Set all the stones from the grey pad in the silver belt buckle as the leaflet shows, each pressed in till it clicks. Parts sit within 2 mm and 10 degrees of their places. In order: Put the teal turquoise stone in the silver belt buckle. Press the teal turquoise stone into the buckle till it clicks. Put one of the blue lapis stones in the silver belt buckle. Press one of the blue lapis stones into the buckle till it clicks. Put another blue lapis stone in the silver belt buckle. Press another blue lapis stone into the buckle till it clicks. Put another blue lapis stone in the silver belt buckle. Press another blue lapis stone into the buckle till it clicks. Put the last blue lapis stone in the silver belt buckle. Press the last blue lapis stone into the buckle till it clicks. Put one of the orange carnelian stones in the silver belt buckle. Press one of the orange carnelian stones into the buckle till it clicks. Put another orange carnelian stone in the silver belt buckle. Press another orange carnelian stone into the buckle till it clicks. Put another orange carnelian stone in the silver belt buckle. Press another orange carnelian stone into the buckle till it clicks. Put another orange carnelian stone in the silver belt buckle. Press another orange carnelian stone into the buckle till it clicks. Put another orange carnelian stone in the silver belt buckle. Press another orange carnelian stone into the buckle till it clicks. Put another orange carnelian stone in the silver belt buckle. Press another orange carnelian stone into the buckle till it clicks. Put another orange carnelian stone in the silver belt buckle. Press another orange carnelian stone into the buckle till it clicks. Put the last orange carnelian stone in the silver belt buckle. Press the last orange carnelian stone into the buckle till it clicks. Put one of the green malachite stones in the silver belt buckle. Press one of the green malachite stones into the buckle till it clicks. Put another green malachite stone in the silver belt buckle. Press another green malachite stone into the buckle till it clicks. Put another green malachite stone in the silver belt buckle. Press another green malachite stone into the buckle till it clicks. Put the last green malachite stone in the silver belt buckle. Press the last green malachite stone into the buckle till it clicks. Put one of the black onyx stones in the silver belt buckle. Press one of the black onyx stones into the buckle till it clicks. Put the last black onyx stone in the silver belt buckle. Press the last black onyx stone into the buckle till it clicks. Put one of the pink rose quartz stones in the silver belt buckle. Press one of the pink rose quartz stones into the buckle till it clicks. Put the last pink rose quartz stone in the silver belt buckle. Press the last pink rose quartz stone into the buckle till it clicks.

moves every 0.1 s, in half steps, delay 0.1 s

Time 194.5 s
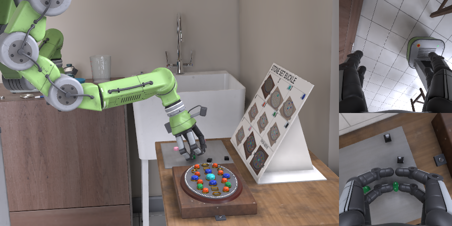C513 R515632659540591488470500405004t518489630i518510630m482513631r482487631e421573634 L384616791500600500547500412126t518574647i518426647m482426647r482574647e368575719

R518454471500532500500
R518456458500536500500
R512464448499538502500m500497499r500503499
R506472438499538502500m500497498r500503498
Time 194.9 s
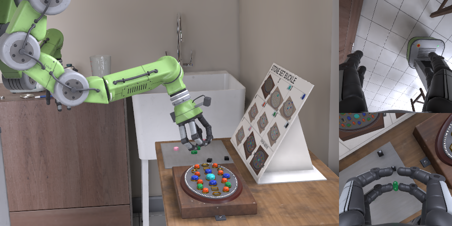C513 R519623652536591479449501414006t518488631i518511631m482513632r482487632e425571635 L384616792500600500547500412126t518574647i518426647m482426647r482574647e368575719

R500480436498538499500m500496498r500504498
R496488432498538499500
R491492431499538502500m500496498r500504498
R487496433499536502500
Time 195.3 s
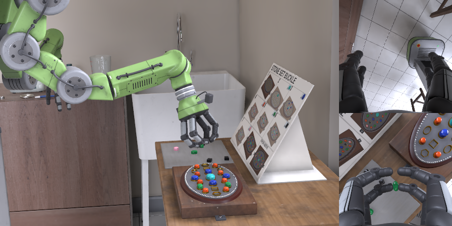C513 R519620639530591470428501431006t518488631i518511631m482512632r482487632e427570634 L384616791500600500547500412126t518574647i518426647m482426647r482574647e368575719

R486496435500536500500m500496497r500504497
R485498433498538499500r500505497
R483498435497538500500m500496497
R482500436499538502500
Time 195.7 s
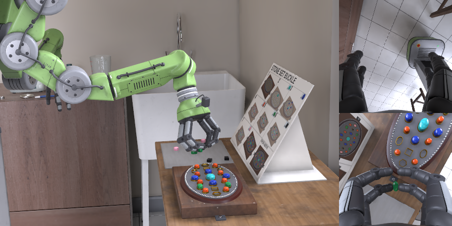C513 R516619625521591463412500452006t518488631i518511631m482512631r482488631e428569633 L384616791500600500547500412126t518574647i518426647m482426647r482574647e368575719

R483498435500538500500r500505497
R482500434500536500500m500495498
R481502438499536502500
R481504444499538502500r500505497
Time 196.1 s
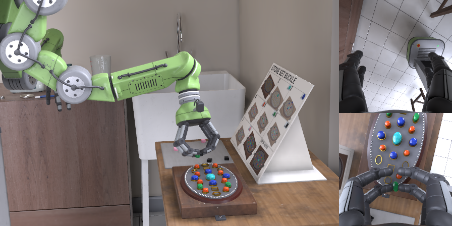C513 R512620611510591459403500477006t518488631i518511631m482512631r482488631e429569631 L384616791500600500547500412126t518574647i518426647m482426647r482574647e368575719

R485506452498536499500r500506497
R487510466498530499500
R491512480499522502500
R495506491m500494497
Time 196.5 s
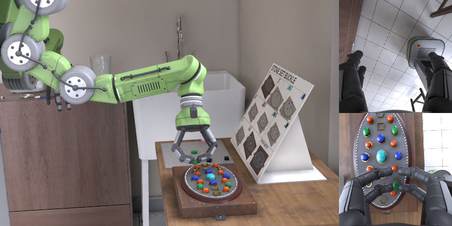C513 R509622603500591458400500500006t518488631i518511631m482512631r482488631e432569630 L384616791500600500547500412126t518574647i518426647m482426647r482574647e368575719

hold
hold
hold
R498500499
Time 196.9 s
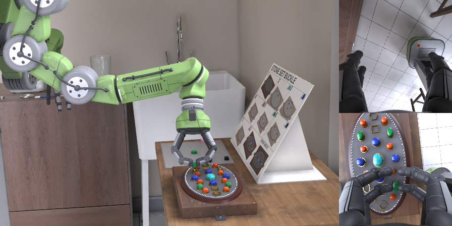C513 R508622602498591458400499503006t518488631i518511631m482512631r482488631e433569630 L384616791500600500547500412126t518574647i518426647m482426647r482574647e368575719

R498508499r500506497
R500516500m500493497r500507497
R500518500
R498514499
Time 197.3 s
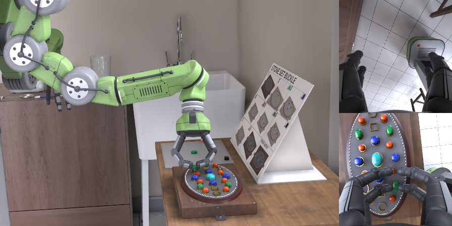C513 R509625602498591458400499503006t518488631i518511631m482512631r482488631e433570630 L384616791500600500547500412126t518574647i518426647m482426647r482574647e368575719

hold
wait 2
R498504499
Rt500497500i500503500m500496498r500504498
Rt500493500i500508500m500501498r500498498
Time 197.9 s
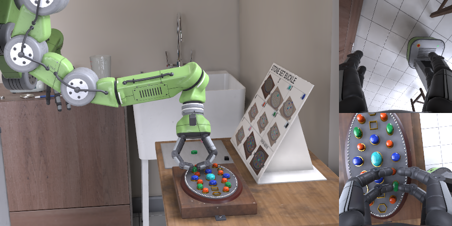C513 R509625602498591458400500503007t518488631i518511631m482512630r482488630e433570630 L384616791500600500547500412126t518574647i518426647m482426647r482574647e368575719

Rm500503498r500497498
Rt500496500m500504499r500496499
Rm500504500r500496500
Rm500505501r500496501
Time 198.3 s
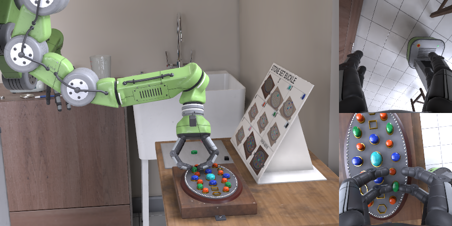C513 R509626602498591458400499503021t518482631i518519631m482514628r482485629e433571630 L384616791500600500547500412126t518574647i518426647m482426647r482574647e368575719

Rm500504502r500497502
hold
hold
R497492500
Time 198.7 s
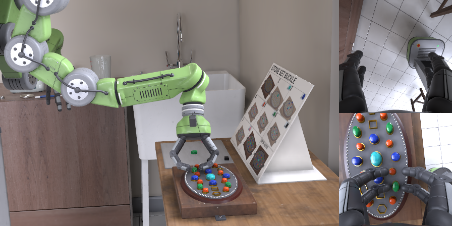C513 R509626602498591458400499503021t518481631i518519631m482519630r482481631e433571630 L384616791500600500547500412126t518574647i518426647m482426647r482574647e368575719

R497484500
R498480499
R498482499
R498488499
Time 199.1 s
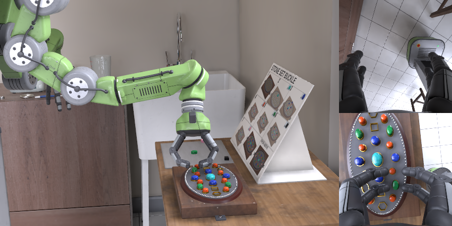C513 R509623602498591458400500503021t518481631i518519631m482519630r482481631e433570630 L384616791500600500547500412126t518574647i518426647m482426647r482574647e368575719

R498494499
hold
hold
R498500499t500504500i500497500m500498501r500503500
R498502496t500506500i500495500m500496501r500505500
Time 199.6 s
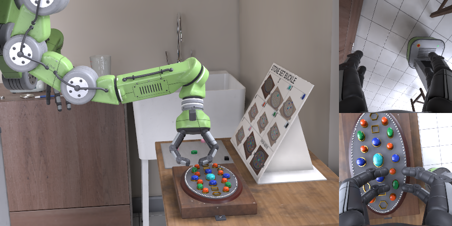C513 R509622602498591458400499503020t518482631i518519631m482519630r482482631e433569630 L384616791500600500547500412126t518574647i518426647m482426647r482574647e368575719

Ri500495500m500495500r500505500
Rt500504500i500495500m500495500r500505500
R498500499i500495500m500495500r500505500
Rt500503500i500495500m500495500r500505500
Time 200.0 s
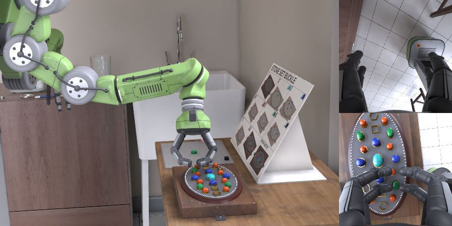C513 R509622602498591458400499503008t518488631i518512631m482513631r482488631e433569630 L384616791500600500547500412126t518574647i518426647m482426647r482574647e368575719

R498502499t500503500i500495500m500495500r500505500
R498502499t500504500i500495500m500495500r500505500
R497510497t500504500i500495500m500495500r500505500
R498518496t500504500m500495500
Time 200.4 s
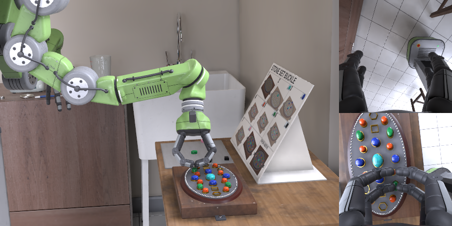C513 R509623602499591458400500503000t518492631i518507631m482508631r482493631e433570630 L384616791500600500547500412126t518574647i518426647m482426647r482574647e368575719

R498526493t500501498i500497498m500496498r500503498
R496534492t500502497i500494496m500493497r500506497
R496534492t500502498i500496497m500494499r500505499
Rm500494500
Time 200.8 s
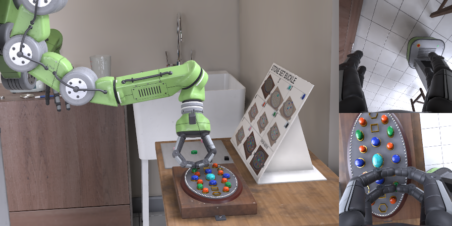C513 R509624601500591458400501503000t518493630i518505630m482508628r482494628e433570630 L383617792500600500547500412126t518574647i518426647m482426647r482574647e368575719

Rr500504501
R497528495497502503500
Rt500502499
hold
R497518495t500498500i500501499m500498502r500500502
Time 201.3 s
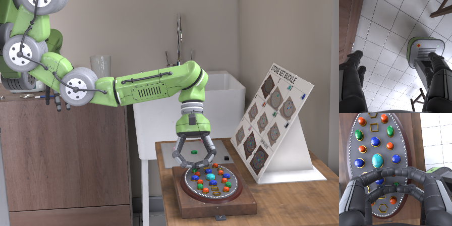C513 R509624601500591459400501503000t518493630i518505630m482509627r482494627e433571630 L383616792500600500547500412126t518574647i518426647m482426647r482574647e368575719

R497508497497500503500t500492501i500508500m500504503r500493503
R499492507497492503500t500489502i500512500m500510503r500488503
R502478520497484500500t500491500i500511501m500511503r500487503
R504470539497474500500m500509502r500490502
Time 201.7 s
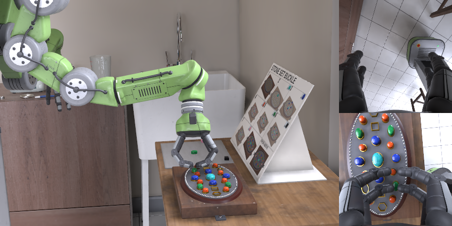C513 R509623603501591458400500497016t518483631i518515630m482516630r482485630e431570630 L385616791500600500547500412126t518574647i518426647m482426647r482574647e368575719

R503474554497466500500t500499499m500503501r500496501
R505484561500462500500r500499500
R508494563500462500500
R510500564500462500500
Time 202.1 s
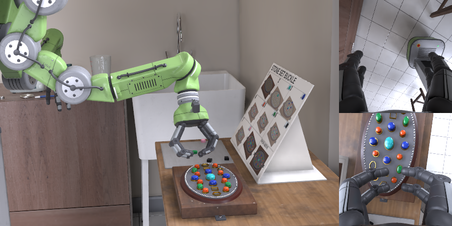C513 R511619615511591459404500472020t518481630i518518631m482519631r482481631e428569632 L384616792500600500547500412126t518574647i518426647m482426647r482574647e368575719

R511500563500462500500
R511502563503462500500
R510500564503462500500
R510500564501462498500
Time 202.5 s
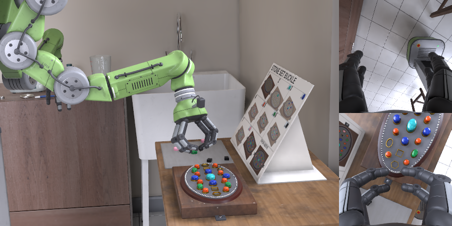C513 R514619629522591464415500447020t518482630i518518631m482519631r482481630e425570633 L384616791500600500547500412126t518574647i518426647m482426647r482574647e368575719

R510498564500460500500
R508500566500460500500
R508500566501462498500
R508500566503462500500
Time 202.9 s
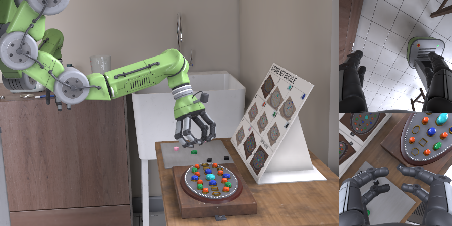C513 R516619643531590471433499426020t518482630i518518631m482519631r482481630e425570634 L384616791500600500547500412126t518574647i518426647m482426647r482574647e368575719

R507500565503462500500
R504502565503460500500
R503504567501460498500
R501506565501462498500
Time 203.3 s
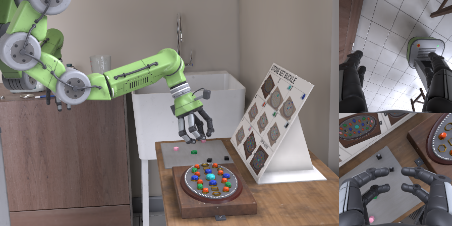C513 R518620657538591481456500410020t518482630i518518631m482519631r482481630e425571636 L384616791500600500547500412126t518574647i518426647m482426647r482574647e368575719

R498512566500462500500
R495520563502462501500
R493526559503460500500
R493532546503460500500
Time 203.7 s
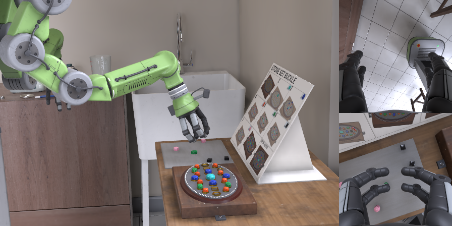C513 R518624671541591492482499402020t518482630i518518631m482519631r482481630e425572637 L384616792500600500547500412126t518574647i518426647m482426647r482574647e368575719

R495534532501462498500
R496530517501470498500
R497524507501478498500
R497514500502488501500
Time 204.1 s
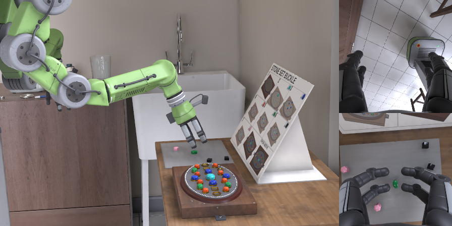C513 R517630676543590501504499400020t518482630i518518631m482519631r482481630e424574636 L384616791500600500547500412126t518574647i518426647m482426647r482574647e368575719

hold
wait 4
R500498497
hold
hold
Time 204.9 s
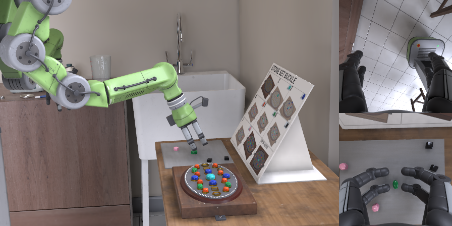C513 R517631676542591502506500400020t518482630i518518631m482519631r482481630e424574636 L384616791500600500547500412126t518574647i518426647m482426647r482574647e368575719

hold
R498510499
R498520499500502500500
R498524499
R500518500
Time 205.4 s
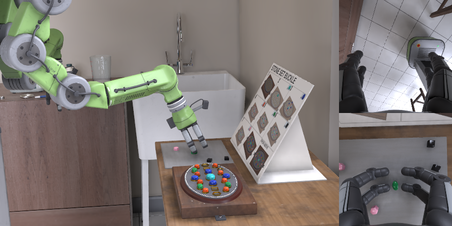C513 R517634676542591502505500400020t518482630i518518631m482519631r482481630e424575636 L384616791500600500547500412126t518574647i518426647m482426647r482574647e368575719

R498510499
hold
hold
Rt500503500i500497500m500497500r500502500
Rt500505500i500495500m500495500r500505500
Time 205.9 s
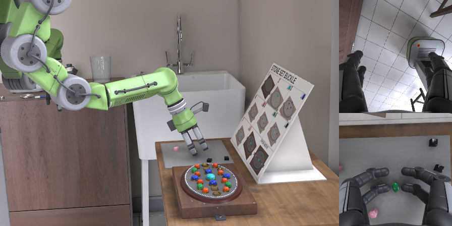C513 R517635676542591502505500400019t518482630i518518631m482518630r482481630e424575636 L384616791500600500547500412126t518574647i518426647m482426647r482574647e368575719

Rt500505500i500495500
Ri500495500m500496501r500504501
Rt500500501i500499499m500499500
Rt500502498i500494497m500494498r500505498
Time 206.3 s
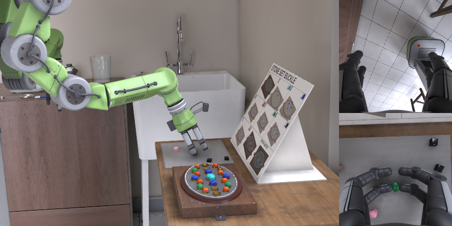C513 R517635676542591502505500400009t518487631i518512631m482513630r482486630e424575636 L384616791500600500547500412126t518574647i518426647m482426647r482574647e368575719

Rt500506495i500488493m500488493r500512493
Rt500509493i500485490m500484490r500516490
R500500497t500506496i500490494m500487492r500513492
R500496497t500501500i500498499m500490495r500510495
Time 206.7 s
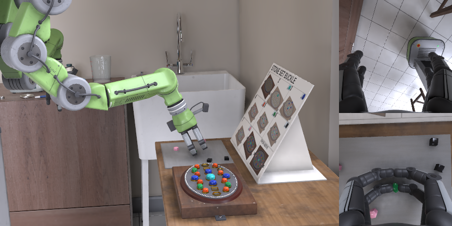C513 R517635676542591502505500400000t518492626i518504625m482512629r482487629e424575636 L384616792500600500547500412126t518574647i518426647m482426647r482574647e368575719

R500488497500502500500t500497502i500503502m500496498r500504498
R499474494501508498500t500497504i500507505m500500502r500501502
R502464488501516498500
R502456476500526500500m500499501r500502501
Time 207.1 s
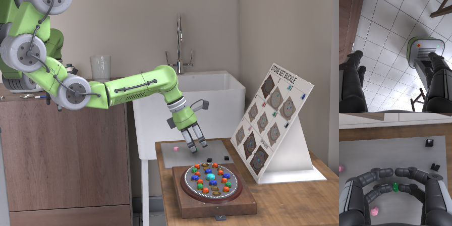C513 R517631675542591500500500400004t518489630i518509630m482513631r482487631e424574636 L384616791500600500547500412126t518574647i518426647m482426647r482574647e368575719

R505452463498534499500r500503500
R508456452498538499500
R510464444500540500500m500497499r500503499
R510474436499540502500r500503498
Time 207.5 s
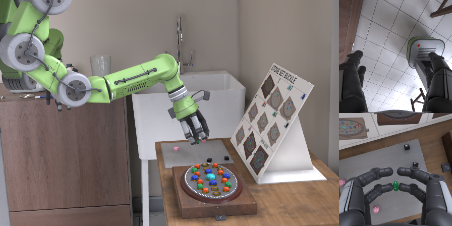C513 R519623666541590489474500403006t518489631i518511631m482513632r482487632e425572636 L384616792500600500547500412126t518574647i518426647m482426647r482574647e368575719

R510480434499538502500r500504498
R509488432499538502500m500496498
R509490432500538500500r500504498
R509494432498538499500
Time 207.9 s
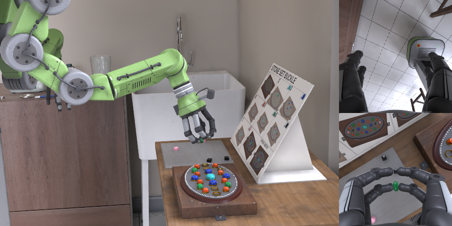C513 R521620652536591479449500414006t518489631i518511631m482513632r482488632e427571636 L384616791500600500547500412126t518574647i518426647m482426647r482574647e368575719

R509496432498540499500r500504497
R509498432500540500500m500495498
R509498432500538500500m500495497
R509500432499538502500
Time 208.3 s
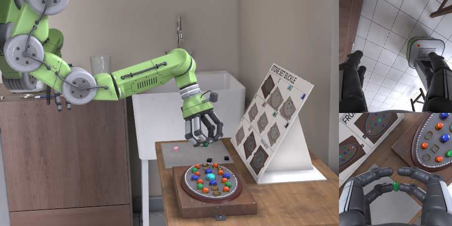C513 R523619638529591470427501431006t518489631i518511631m482513631r482488631e431571635 L384616791500600500547500412126t518574647i518426647m482426647r482574647e368575719

R507500434497538500500m500495497r500504498
R507498434498538499500m500495497
R507498434500538500500r500505497
R506498435500538500500m500494497
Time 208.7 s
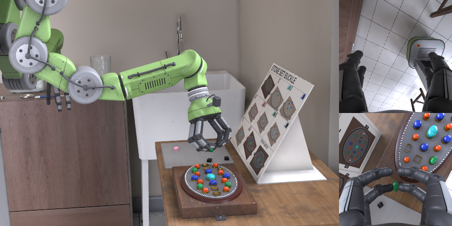C513 R524619624520591463412500453006t518489631i518511631m482512631r482488631e436570634 L384616791500600500547500412126t518574647i518426647m482426647r482574647e368575719

R506498435500538500500
R506500435498538499500
R508500437500538500500
R505502443499538502500r500506498
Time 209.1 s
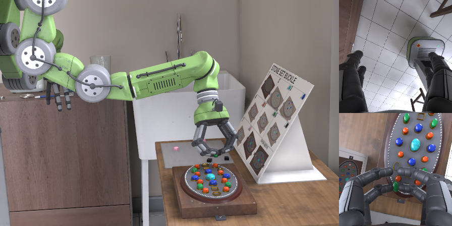C513 R526620611509591459402500479006t518489631i518511631m482512631r482488630e443568632 L384616791500600500547500412126t518574647i518426647m482426647r482574647e368575719

R503506451499538502500
R501510467498530499500
R500510482498522499500m500493497
R496508492500512500500
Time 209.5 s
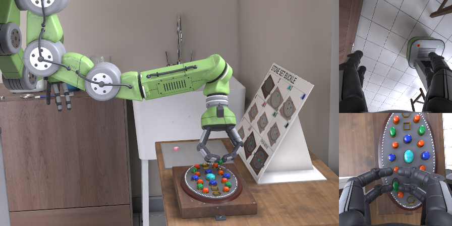C513 R526622603499591458400500501006t518489631i518511631m482512631r482488631e449567630 L384616791500600500547500412126t518574647i518426647m482426647r482574647e368575719

Rr500506497
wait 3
Rr500507497
hold
hold
R499508502m500493496r500507496
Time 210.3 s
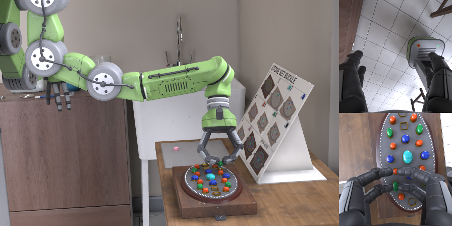C513 R526622603498591458400500503006t518489631i518511631m482512631r482488631e450567630 L384616791500600500547500412126t518574647i518426647m482426647r482574647e368575719

R499516502
R499518502
R498512499m500492496
R498508499
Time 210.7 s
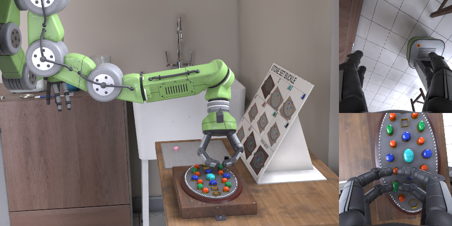C513 R526625603498591458400499503006t518489631i518511631m482512631r482488631e450568630 L384616791500600500547500412126t518574647i518426647m482426647r482574647e368575719

hold
hold
hold
Rt500497500i500504500m500495497r500504497
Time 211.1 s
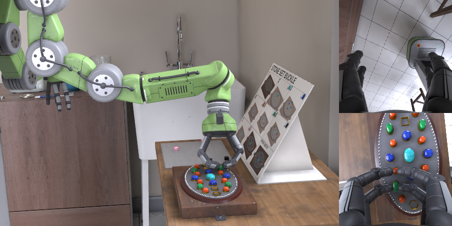C513 R526625603499591458400500503006t518489631i518511631m482512630r482488630e450568630 L384616791500600500547500412126t518574647i518426647m482426647r482574647e368575719

Rt500492500i500508500m500501497r500499497
Rt500493500m500502498r500497498
Rm500503499r500496499
Rm500504500r500496500
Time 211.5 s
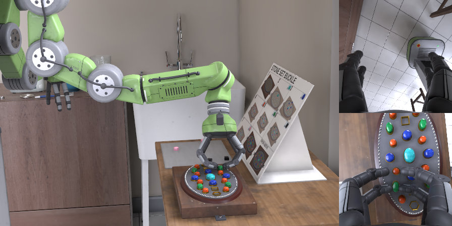C513 R526626603498591458400499503020t518481631i518518631m482514628r482486628e450569630 L384616791500600500547500412126t518574647i518426647m482426647r482574647e368575719

Rm500504501r500496502
Rm500504501r500497502
Rm500503502r500498502
R498496499m500502502
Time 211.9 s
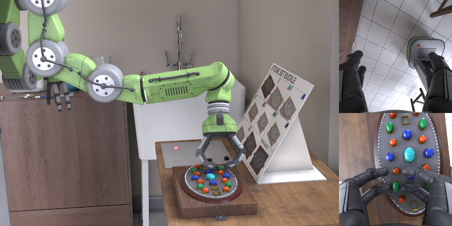C513 R526626603498591458400499503021t518481631i518519631m482518629r482482630e450569630 L384616791500600500547500412126t518574647i518426647m482426647r482574647e368575719

R497490500
R497484500
R498482499
R498482499
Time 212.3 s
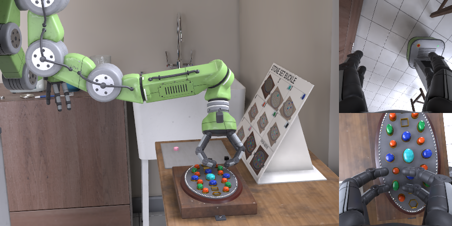C513 R526624603498591458400500503021t518481631i518519631m482519630r482481630e450568630 L384616791500600500547500412126t518574647i518426647m482426647r482574647e368575719

hold
hold
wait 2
R498498499t500506500i500495500m500495500r500505500
R498498496
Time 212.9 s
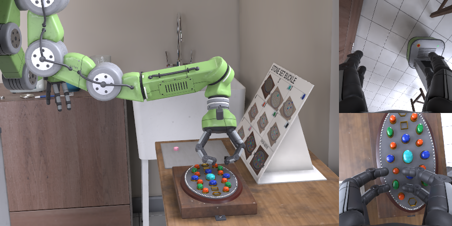C513 R526622603498591458400500503021t518481631i518519631m482519630r482482630e450567630 L384616791500600500547500412126t518574647i518426647m482426647r482574647e368575719

Ri500495500m500495500r500505500
R498500499t500503500i500495500m500495500r500505500
Ri500495500m500495500r500505500
Rt500503500i500495500m500495500r500505500
